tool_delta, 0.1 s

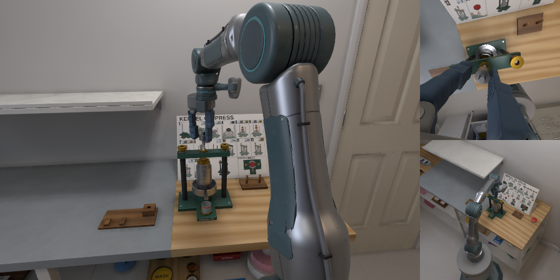R -12 254 708, 0 100 0, 92 0 -38, 35. Base. Camera 515, 0 35 94, 100 1 0

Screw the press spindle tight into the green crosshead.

R506498500500500459500 B500500500
